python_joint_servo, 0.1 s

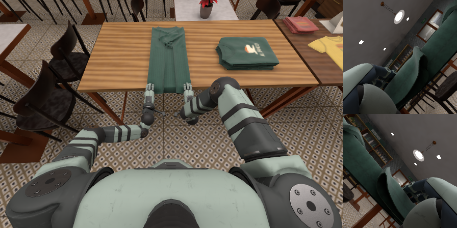R joints 87 -5 26 87 54 87 28, 583 -87 774, 77 3 -64, 64 3 77, 81, tips 13 -10 103, 18 89 104, 3 89 105, -11 90 102. L joints 44 26 78 83 -73 40 -136, 582 116 773, 77 2 -64, -64 -2 -77, 81, tips 12 11 103, 18 -89 104, 4 -90 105, -10 -91 102. Torso joints 686. Base. Head 0 63. Camera 117 1 1399, 45 0 -89, 0 -100 0
right.servo_j([1.518, -0.095, 0.445, 1.514, 0.947, 1.521, 0.492])
right.gripper.move(0.081)
right.move_thumb(0.013, -0.010, 0.103)
right.move_index(0.018, 0.089, 0.104)
right.move_middle(0.003, 0.089, 0.105)
right.move_ring(-0.011, 0.090, 0.102)
left.servo_j([0.771, 0.463, 1.358, 1.457, -1.274, 0.698, -2.382])
left.gripper.move(0.081)
left.move_thumb(0.012, 0.011, 0.103)
left.move_index(0.018, -0.089, 0.104)
left.move_middle(0.004, -0.090, 0.105)
left.move_ring(-0.010, -0.091, 0.102)
torso.move(0.686)
base.move(0.000, 0.000, 0.000)
head.move(-0.002, 1.100)

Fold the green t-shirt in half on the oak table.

right.servo_j([1.508, -0.073, 0.475, 1.535, 0.964, 1.550, 0.481])
right.move_index(0.018, 0.087, 0.105)
right.move_middle(0.004, 0.086, 0.105)
left.servo_j([0.762, 0.468, 1.348, 1.474, -1.291, 0.704, -2.399])
left.gripper.move(0.072)
left.move_thumb(0.012, 0.010, 0.103)
left.move_index(0.017, -0.081, 0.106)
left.move_middle(0.004, -0.082, 0.107)
left.move_ring(-0.010, -0.090, 0.102)
